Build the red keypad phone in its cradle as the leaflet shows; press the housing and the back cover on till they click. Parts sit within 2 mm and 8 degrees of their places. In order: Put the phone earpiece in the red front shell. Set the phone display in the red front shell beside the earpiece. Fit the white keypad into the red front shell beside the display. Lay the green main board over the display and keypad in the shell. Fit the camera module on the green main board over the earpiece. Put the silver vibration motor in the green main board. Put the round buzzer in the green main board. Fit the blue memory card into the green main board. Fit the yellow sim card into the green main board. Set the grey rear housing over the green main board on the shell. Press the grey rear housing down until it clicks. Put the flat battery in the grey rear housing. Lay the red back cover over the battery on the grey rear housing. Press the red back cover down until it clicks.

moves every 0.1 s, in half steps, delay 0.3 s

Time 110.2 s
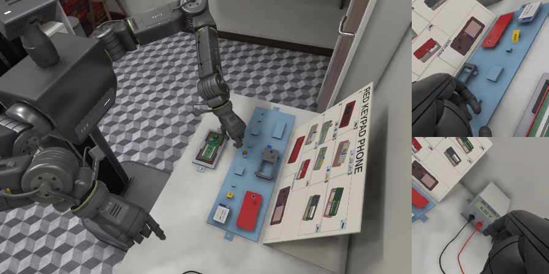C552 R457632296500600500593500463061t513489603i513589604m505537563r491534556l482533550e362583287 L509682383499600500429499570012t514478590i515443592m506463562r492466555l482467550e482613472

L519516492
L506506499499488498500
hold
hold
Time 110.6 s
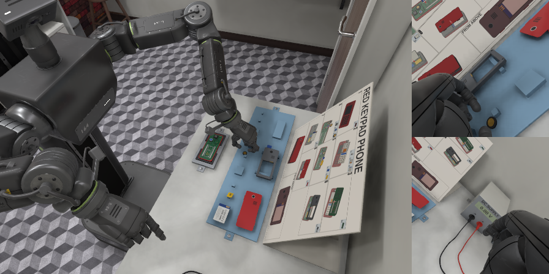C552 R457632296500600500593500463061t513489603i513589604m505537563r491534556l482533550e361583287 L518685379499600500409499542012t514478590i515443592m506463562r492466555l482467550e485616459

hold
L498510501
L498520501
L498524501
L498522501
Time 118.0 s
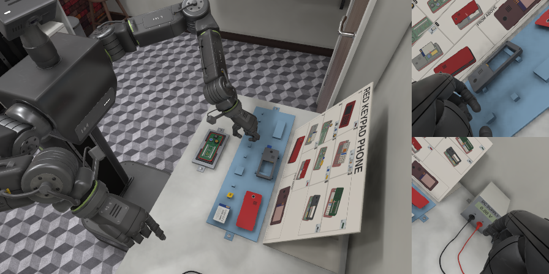C552 R457632296500600500593500463061t513489603i513589604m505537563r491534556l482533550e361583287 L522682386499600500408499540012t514478590i514443592m506463562r492466555l482467550e483614466

hold
L509506500
hold
hold
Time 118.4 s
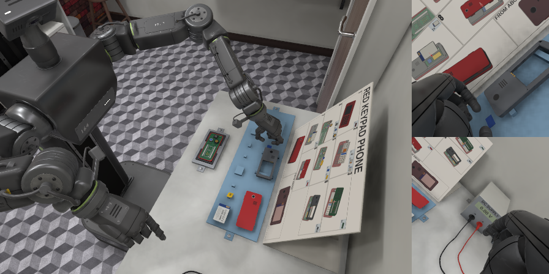C552 R457632296500600500593500463061t513489603i513589604m505537563r491534556l482533550e361583287 L539685384499600500408499540012t514478590i514443592m506463562r492466555l482467550e485618459

hold
L498512501
L498522501
L498528501e502510487
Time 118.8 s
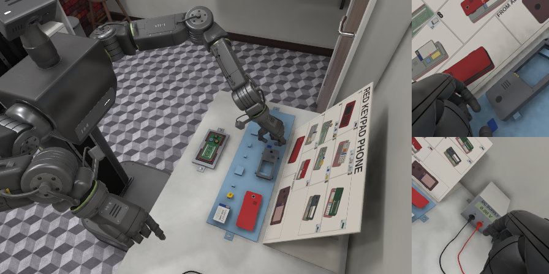C552 R457632296500600500593500463061t513489603i513589604m505537563r491534556l482533550e361583287 L540686384500600500408500540012t514478590i514443592m506463562r492466555l482467550e485619458

L498526501
hold
hold
hold
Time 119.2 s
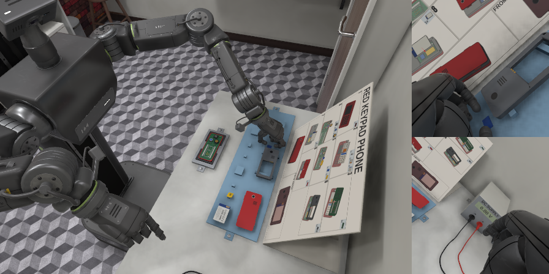C552 R457632296500600500593500463061t513489603i513589604m505537563r491534556l482533550e361583287 L540689384500600500408500540012t514478590i514443592m506463562r492466555l482467550e485620457

Lt500497500i500503500
Lt500495500i500505500
hold
Li500504501
Li500504501
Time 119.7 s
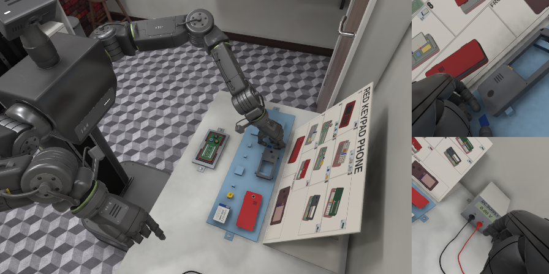C552 R457632296500600500593500463061t513489603i513589604m505537563r491534556l482533550e361583287 L540691384500600500408500540012t514478590i514443591m506463562r492466555l482467550e485621457

Lt500499500i500504500
Lt500502500i500501500
Lt500500499m500500499r500500499l501500499
Lt500498499i500501500m500500498r500500498
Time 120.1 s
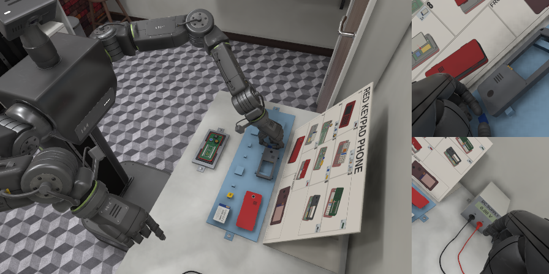C552 R457632296500600500593500463061t513489603i513589604m505537563r491534556l482533550e361583287 L540691384500600500408500540004t514473591i515449591m506463562r492466555l482467550e485621457

Lt500498500i500502500
Lm500500498l500500499
Lr500500499
hold
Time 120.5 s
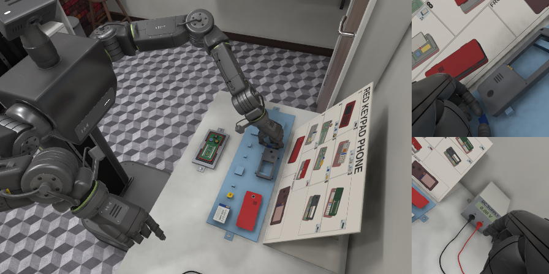C552 R457632296500600500593500463061t513489603i513589604m505537563r491534556l482533550e361583287 L540691384500600500408500540005t514474590i515450591m506463561r492466555l482467549e485621457

hold
L496488502
L494472501
L473456501
L448450501
L414458501
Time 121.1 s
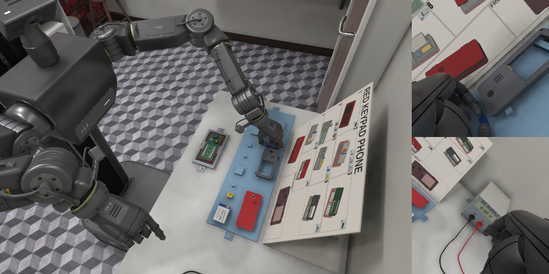C552 R457632296500600500593500463061t513489603i513589604m505537563r491534556l482533550e361583287 L540690384500600500408500540004t514474591i515451592m506463559r492466553l482467548e485620457

L392470502e492472532
L376482501e493476524
L368492500
L366498500
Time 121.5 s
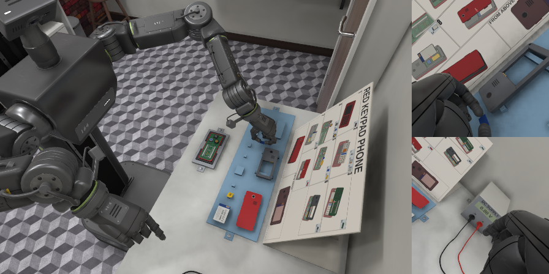C552 R457632296500600500593500463061t513489603i513589604m505537563r491534556l482533550e361583287 L531683384500600500408501540004t514474591i515451592m506463559r492466553l482467548e485617461

L366500500
L373504500e501498497
L382510500e503500489
L407520500
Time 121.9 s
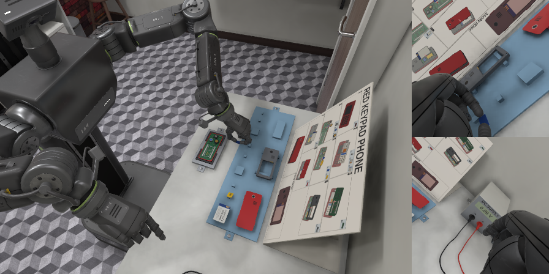C552 R457632296500600500593500463061t513489603i513589604m505537563r491534556l482533550e361583287 L511682383501600500408501539004t514474591i515451592m506463559r492466553l482467548e484613465

L432524500
L460520501
hold
hold
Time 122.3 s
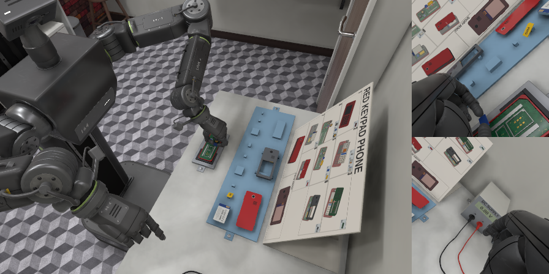C552 R457632296500600500593500463061t513489603i513589604m505537563r491534556l482533550e362583287 L493684383501600500408501539004t514474591i515451592m506463559r492466553l482467548e484614464

hold
hold
L501502502
L501506502
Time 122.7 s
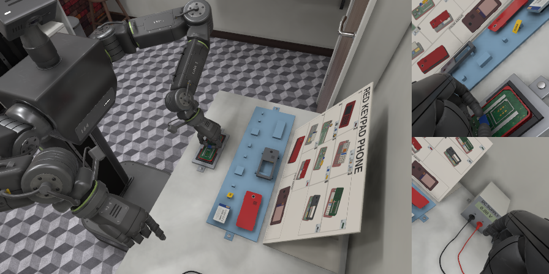C552 R457632296500600500593500463061t513489603i513589604m505537563r491534556l482533550e362583287 L490686383500600500408500540004t514474591i515451592m506463559r492466553l482467548e484615462

L499508503
L498508501
hold
hold
hold
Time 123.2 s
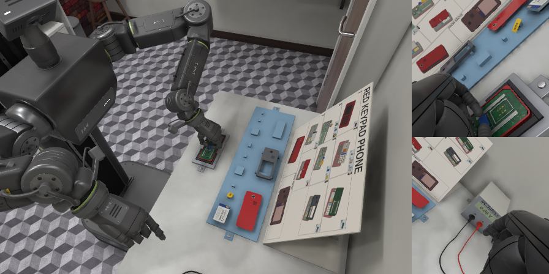C552 R457632296500600500593500463061t513489603i513589604m505537563r491534556l482533550e362583287 L490687383500600500408500540004t514474591i515451592m506463559r492466553l482467548e484616462

hold
Lt500499499i500501499
Lt501500500i500501500
Lt500501500i500499500
Lt500502500i500498500
Lt500503500i500496500
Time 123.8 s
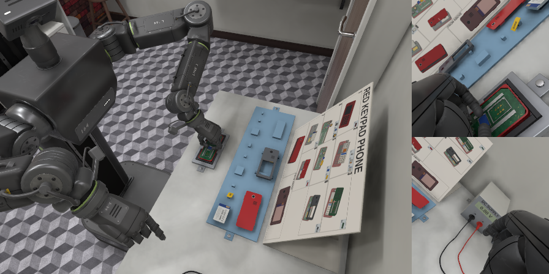C552 R457632296500600500593500463061t513489603i513589604m505537563r491534556l482533550e362583287 L490688383500600500408500540004t514474591i515451592m506463559r492466553l482467548e484616462

Li499495500m500500502r500500501l500500501
Lt500501500r500500502
Lm500500502l500500502
L499494503
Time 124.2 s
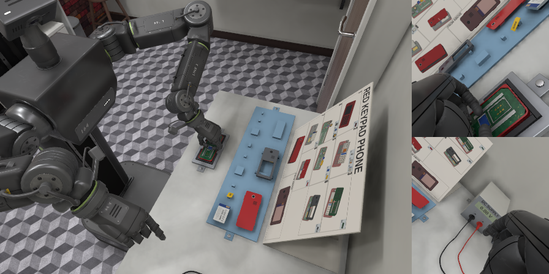C552 R457632296500600500593500463061t513489603i513589604m505537563r491534556l482533550e362583287 L490688383500600500408500540007t514476591i515449592m506463559r492466553l482467548e484616462

L499488503
L499484503
hold
Lm499500501
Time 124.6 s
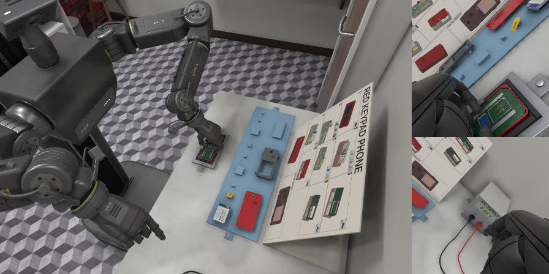C552 R457632296500600500593500463061t513489603i513589604m505537563r491534556l482533550e362583287 L490687383500600500408500540010t514477591i514445592m506464561r492466555l482467550e484616462

hold
hold
L505486484492500502500t500501500i500498500
L512476464485500506500
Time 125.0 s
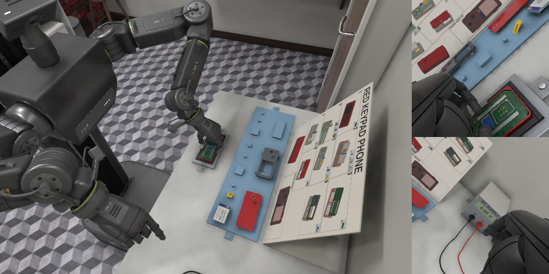C552 R457632296500600500593500463061t513489603i513589604m505537563r491534556l482533550e362583287 L490686383500600500408500540010t514477591i514445592m505464562r492466555l482467550e484615463

L524474430474500512500e504500482
L533480401465500515500e507514462
L540488381459502517500e508526448
L543494370455500518500e509542445
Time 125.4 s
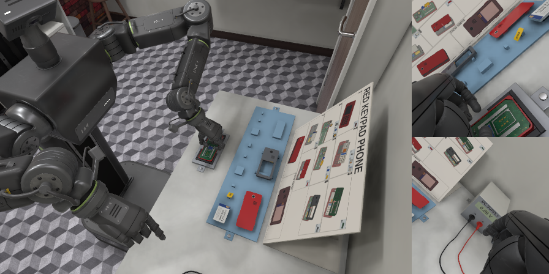C552 R457632296500600500593500463061t513489603i513589604m505537563r491534556l482533550e362583287 L491684380498600495408500540011t514478591i514443592m505464562r492466555l482467550e484615462

L545500369453500518500e507552437
L543506370453500518500e503556435
L539518388458500516500
L531526410465500515500
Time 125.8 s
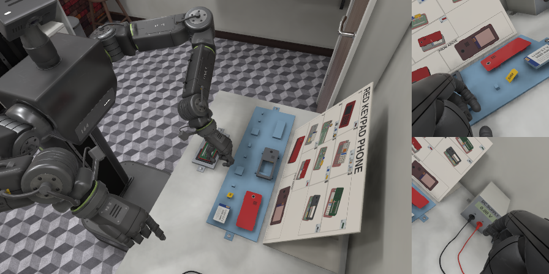C552 R457632296500600500593500463061t513489603i513589604m505537563r491534556l482533550e362583287 L497682360489596475408500540012t514478591i514443592m505464562r492466555l482467550e485618455

L520524444475500509500
hold
hold
hold
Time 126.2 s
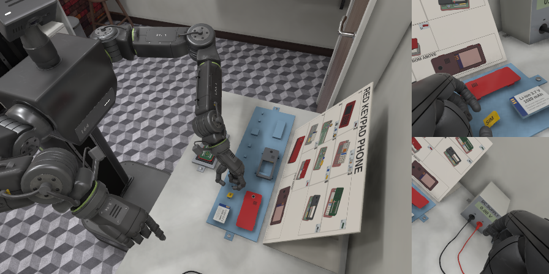C552 R457632296500600500593500463061t513489603i513589604m505537563r491534556l482533550e361583287 L503684342480587455408499540012t514478591i514443592m505464562r492466555l482467550e486627445

hold
hold
L499508503
L496516502498500501500
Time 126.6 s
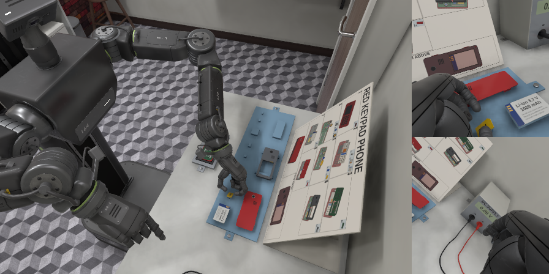C552 R457632296500600500593500463061t513489603i513589604m505537563r491534556l482533550e361583287 L504685339479585452408500540012t514478591i514443592m505464562r492466555l482467550e486630443

L496522502
L498522501
L499514503
hold
hold
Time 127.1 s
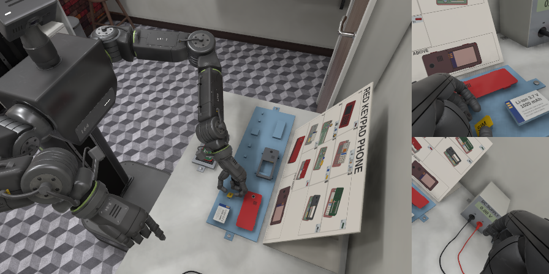C552 R457632296500600500593500463061t513489603i513589604m505537563r491534556l482533550e361583287 L504688339479585451408500540012t514478591i514443592m505464562r492466555l482467550e485632443

hold
Lt500497500i500503500
Lt500495500i500505500
Li500505500
Li501506500
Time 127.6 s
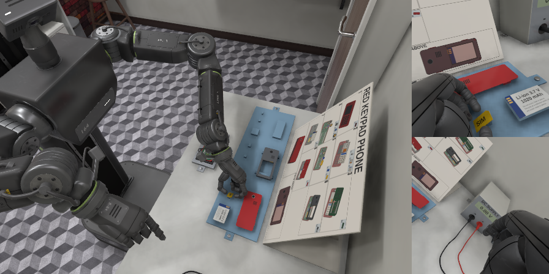C552 R457632296500600500593500463061t513489603i513589604m505537563r491534556l482533550e361583287 L504690339479585451408500540012t514478591i514443592m505464562r492466555l482467550e485633443

Li501506500
Lt500499500i501506500
L498500501t500501499i500502499
Li500500498m500500498r500500499l500500499
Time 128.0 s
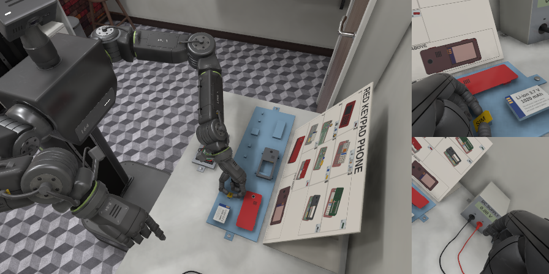C552 R457632296500600500593500463061t513489603i513589604m505537563r491534556l482533550e361583287 L504690339479585451408500540004t514473591i515449592m505464562r492466555l482467550e485633443

Lr500500498l500500498
hold
Lt501499500i500502500m500500499
hold
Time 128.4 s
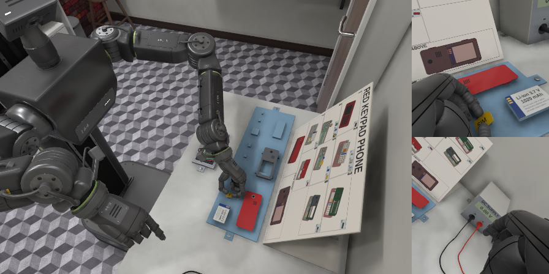C552 R457632296500600500593500463061t513489603i513589604m505537563r491534556l482533550e361583287 L504690339479584451408500540004t514474590i515451591m505464561r492466555l482467549e485633443

Lm500500499r500499499
Lt500499500
hold
L499492503502500499500
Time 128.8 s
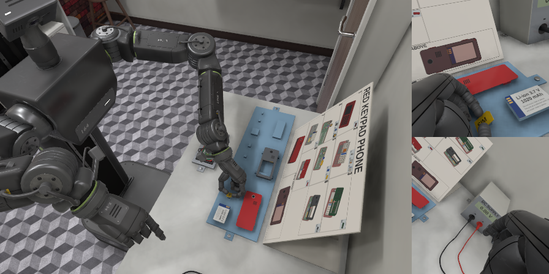C552 R457632296500600500593500463061t513489603i513589604m505537563r491534556l482533550e361583287 L504690339479584451408500540004t515474590i515451591m505464560r492466553l482467548e485633443

L497476504
L491464516509500495500
L480456543518500491500e505448518
L468460572529500487500
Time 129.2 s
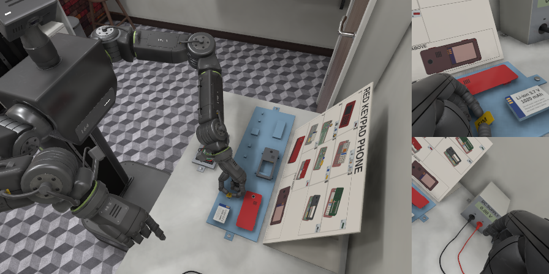C552 R457632296500600500593500463061t513489603i513589604m505537563r491534556l482533550e361583287 L504689339479585451408500540004t515474590i515451592m505464559r492465552l482467548e485633443

L456472596537500485500
L451482611542500482500
L446492620544500481500
L446498620544500481500e495450541
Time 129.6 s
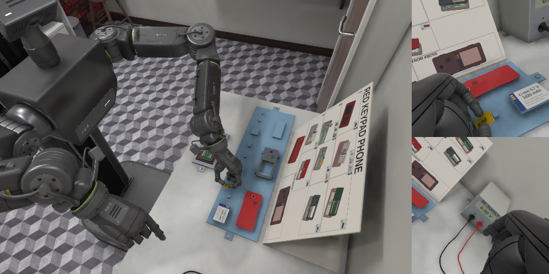C552 R457632296500600500593500463061t513489603i513589604m505537563r491534556l482533550e361584287 L501683346483590460408501540004t515474590i515451592m505464559r492465552l482467548e486627446

L448504614543500483500
L456512599540500485500
L466522575532500487500e497480504
L476524549523500492500e499484494
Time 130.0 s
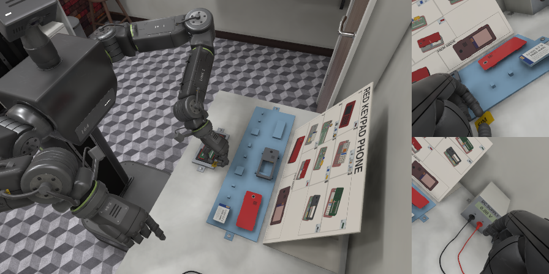C552 R457632296500600500593500463061t513489603i513589604m505537563r491534556l482533550e361584287 L493682365493598482408501540004t515474590i515451592m505464559r492465552l482467548e486619454

L487518527513500495500e500488491
hold
hold
L499500503
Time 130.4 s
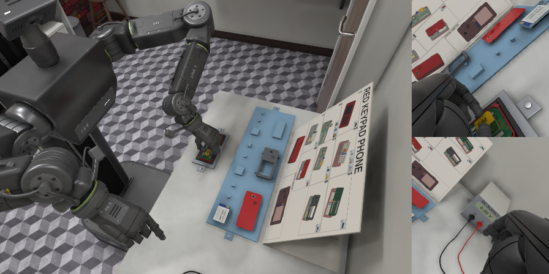C552 R457632296500600500593500463061t513489603i513589604m505537563r491534556l482533550e362583287 L488685376500600497408501540004t515474590i515451592m505464559r492465552l482467548e485614456

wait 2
L498502501
L498506501500502500500
L498508501
L499508503
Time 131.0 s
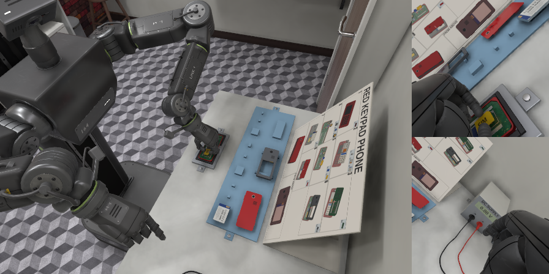C552 R457632296500600500593500463061t513489603i513589604m505537563r491534556l482533550e362583287 L488686378500600500408500540004t515474590i515451592m505464559r492465552l482467548e485613456

hold
hold
L498500501
hold
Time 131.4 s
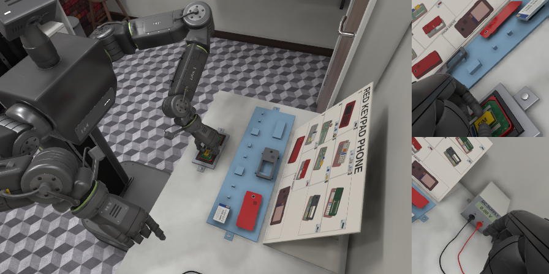C552 R457632296500600500593500463061t513489603i513589604m505537563r491534556l482533550e362583287 L488687378500600500409500541004t515474590i515451592m505464559r492465552l482467548e485614455

hold
L500498500500502500500
L500498500500504500500
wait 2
L499500503
